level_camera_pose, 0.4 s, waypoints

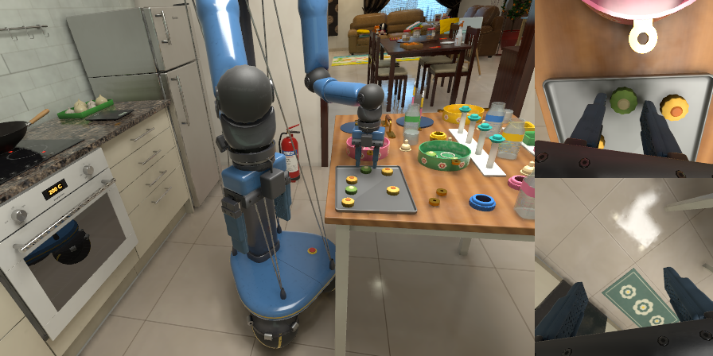R -40 319 412, 0 100 0, 68 0 73, 94. L 284 481 922, 0 100 0, 92 1 -40, 43. Base. Camera 519, -5 48 88, 99 10 0
R490580353500600500568500573094 L571620480500600500592501460043 B500500500

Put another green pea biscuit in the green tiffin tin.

L571624481
